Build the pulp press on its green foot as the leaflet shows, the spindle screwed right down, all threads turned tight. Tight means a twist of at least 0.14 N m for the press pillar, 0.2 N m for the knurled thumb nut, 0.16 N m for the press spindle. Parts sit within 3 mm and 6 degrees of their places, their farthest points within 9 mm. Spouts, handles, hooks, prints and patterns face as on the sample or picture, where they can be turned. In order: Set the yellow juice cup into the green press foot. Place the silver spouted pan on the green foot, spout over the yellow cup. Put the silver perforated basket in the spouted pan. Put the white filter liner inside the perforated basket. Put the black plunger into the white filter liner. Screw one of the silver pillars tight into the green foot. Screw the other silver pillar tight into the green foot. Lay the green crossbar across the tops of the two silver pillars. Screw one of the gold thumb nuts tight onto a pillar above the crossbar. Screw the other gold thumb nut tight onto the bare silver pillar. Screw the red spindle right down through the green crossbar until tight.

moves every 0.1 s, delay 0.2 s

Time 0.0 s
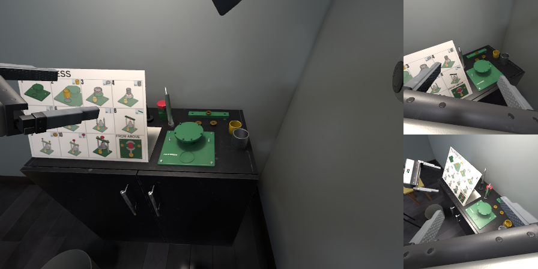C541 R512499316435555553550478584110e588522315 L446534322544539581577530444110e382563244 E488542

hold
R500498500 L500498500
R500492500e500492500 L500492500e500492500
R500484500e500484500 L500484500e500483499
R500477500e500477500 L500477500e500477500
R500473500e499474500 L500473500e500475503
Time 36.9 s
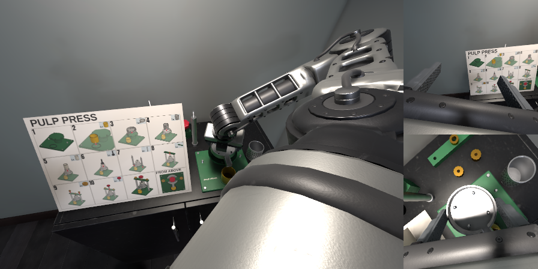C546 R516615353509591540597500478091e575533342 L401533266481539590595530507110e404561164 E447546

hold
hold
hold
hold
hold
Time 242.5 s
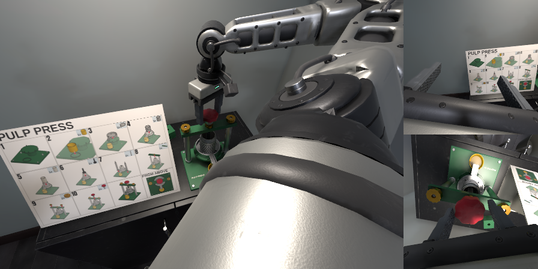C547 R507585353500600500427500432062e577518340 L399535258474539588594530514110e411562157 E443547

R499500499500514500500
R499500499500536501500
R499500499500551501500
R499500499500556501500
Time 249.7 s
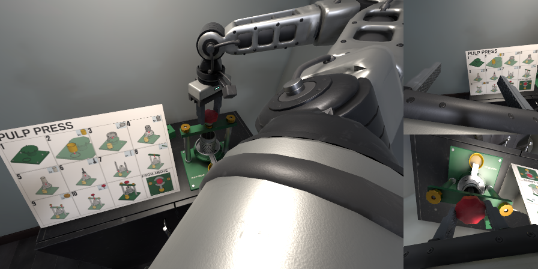C547 R507586353500600501422501438053e576518340 L399534258474539588594530514110e411562157 E443547

R498500498500556501500
R498500498500557501500
R498500498500557501500e502503500
R498500498500556501500
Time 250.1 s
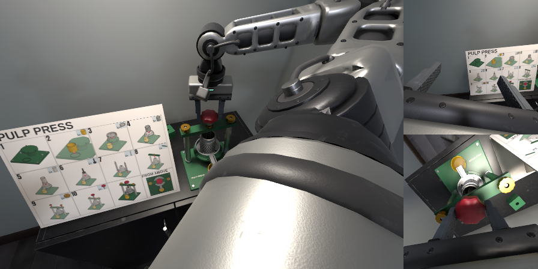C547 R507586353501600501401501511053e576517340 L399534258474539588594530514110e411562157 E443547

R497500499500556502500
R497500499500556502500
R497500499500557502500
R497500499501557502500
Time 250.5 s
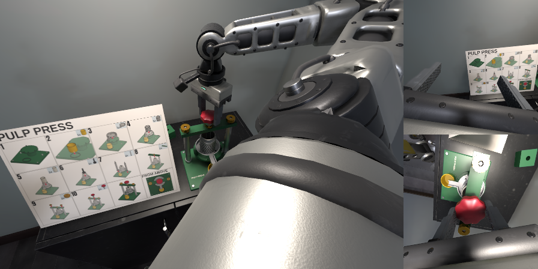C547 R507587353501600500440500580053e576518340 L399534258474539588594530514110e411562157 E443547

R497500499501556501500
R497500500501556501500
R497500500501557501500
R497500500501557501500e501502500
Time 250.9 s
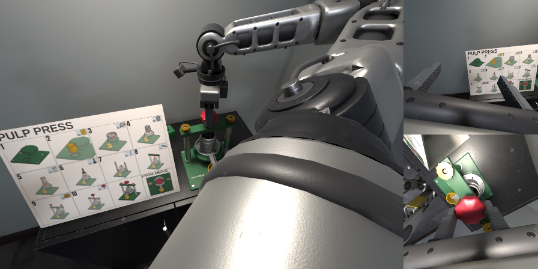C547 R507587353501600500518500598053e576517340 L399534258474539588594530514110e411562157 E443547

R497500500501556501500
R497500500502556501500
R497500501501557501500
R497500501501557501500
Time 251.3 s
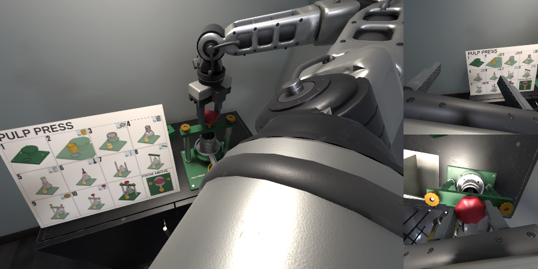C547 R507587352500600499584500553053e576517340 L399535258474539588594530514110e411562157 E443547

R498500501501557500500
R498501501501556501500
R498501501501556501500
R498501501500557501500e501503500
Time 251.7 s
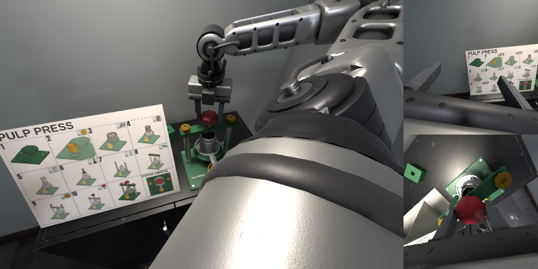C547 R507587352500600500597500474053e576517340 L399535258474539588594530514110e411562157 E443547

R499501501500557501500
R499501500501556501500
R499501500501551501500
R499500500500531501500
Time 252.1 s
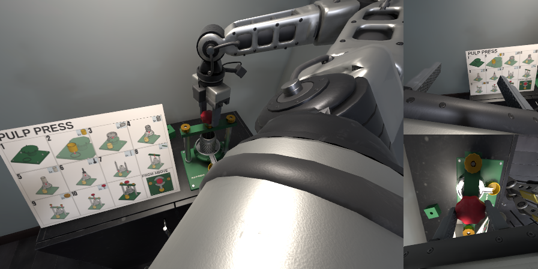C547 R507587353500600500546500411053e576517340 L399534258474539588594530514110e411562157 E443547

R499500500500512500500
hold
hold
R501500500500503500515
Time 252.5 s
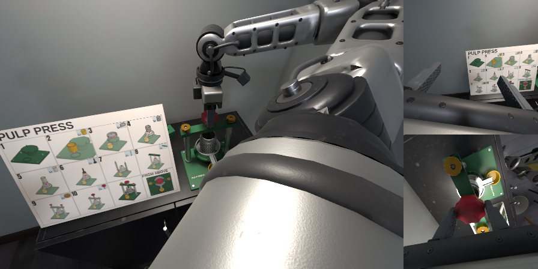C547 R507587353500600500513500401054e576517340 L399534258474539588594530514110e411562157 E443547

hold
hold
hold
hold
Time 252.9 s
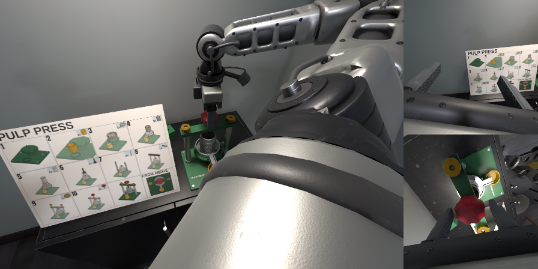C547 R507587353500600500511500401069e576517340 L399534258474539588594530514110e411562157 E443547

hold
R500491500
R500481500500500500540
R500472498500500500540
R501467496500500500530
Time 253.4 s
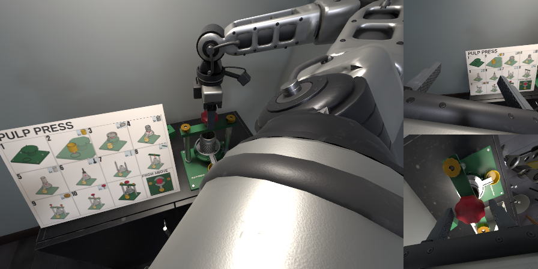C547 R507586353500600500510500400069e576516340 L399534258474539588594530514110e411562157 E443547

R502468494
R503472493
R503476493500500500500
R502480494e503501498
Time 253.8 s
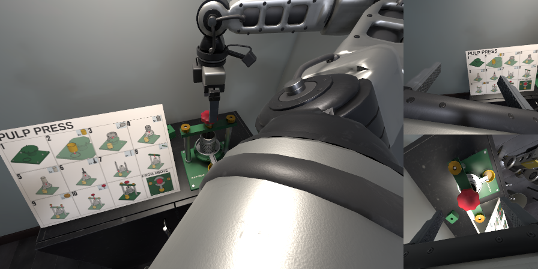C547 R507573351500600500510500400110e578515338 L399534258474539588594530514110e411562157 E443547

R501484494e502504500
R501488496
R501494498
hold
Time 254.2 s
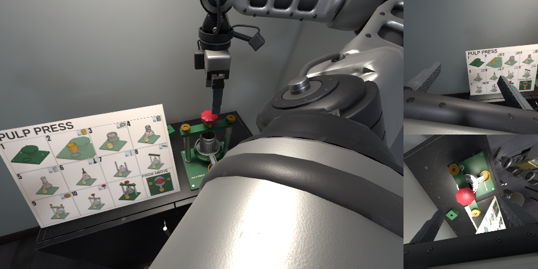C547 R508564348500600501510501400110e579515337 L399534258474539588594530514110e411562157 E443547

R500500500
hold
hold
hold
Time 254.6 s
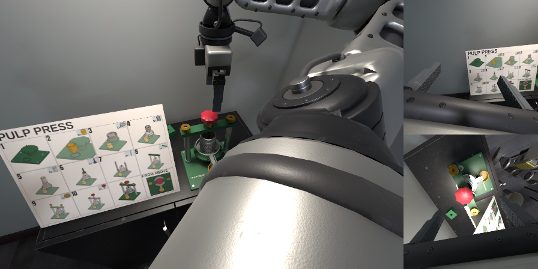C547 R508562348500600500510500400110e579515337 L399534258474539588594530514110e411562157 E443547

hold
hold
hold
hold
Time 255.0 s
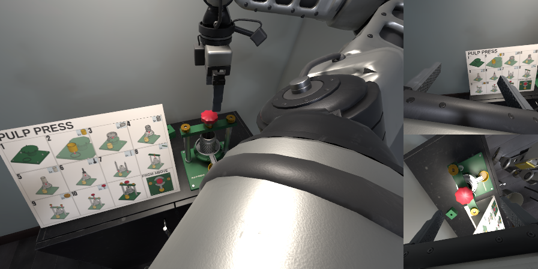C547 R508562348500600500510500400110e579515337 L399534258474539588594530514110e411562157 E443547

hold
hold
hold
hold
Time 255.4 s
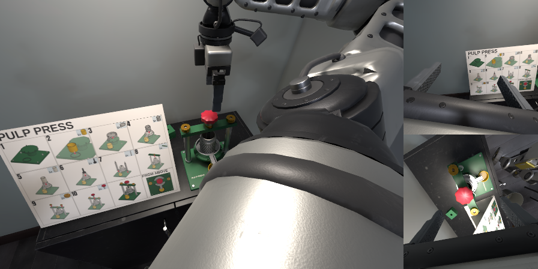C547 R508562348500600500510500400110e579515337 L399534258474539588594530514110e411562157 E443547

done
